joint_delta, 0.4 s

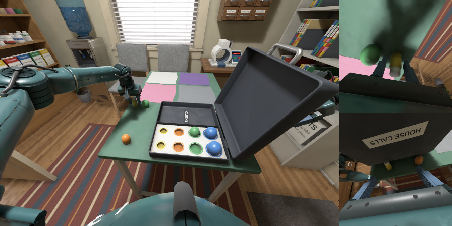R joints 76 68 -67 72 -47 93 -82, 479 -358 138, 1 77 -63, 100 -1 0, 110. L joints 98 31 -112 58 -81 65 -152, 654 269 30, 26 0 -97, -3 100 0, 43. Torso joints 263. Base. Head 6 40. Camera 114 8 420, 76 7 -65, 10 -100 0

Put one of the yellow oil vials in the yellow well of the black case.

L501501500503499500502497 B500500500
